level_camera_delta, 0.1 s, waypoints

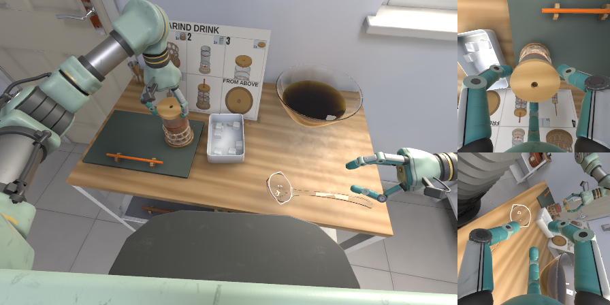R 299 463 254, -92 38 12, -7 -46 89, 55, tips 0 -35 147, 31 18 147, -31 18 147. L -171 468 483, 0 100 0, -94 0 -35, 82, tips 0 51 146, 41 -24 146, -42 -24 146. Base. Head 3 56. Camera 628, 0 83 56, 100 0 0

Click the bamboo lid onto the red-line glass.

R500500500500501499499t500500500i500500500m500500500 L500500500500500501517t500506500i508495500m494496500 B500500500 E501500
